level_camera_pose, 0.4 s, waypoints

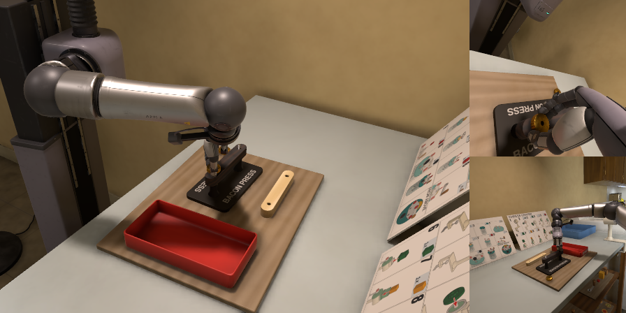R -32 467 682, 0 100 -1, -11 1 99, 25, tips 13 19 104, 21 56 105, 6 57 106, -8 36 47. Base. Camera 559, 1 54 84, 100 -3 0
R492617421500600499489501599025t500500500i500500500m500500500r500500500 B500500500

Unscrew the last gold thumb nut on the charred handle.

R492617421500600500575501566036t500497500i499509500m500507500r500499505
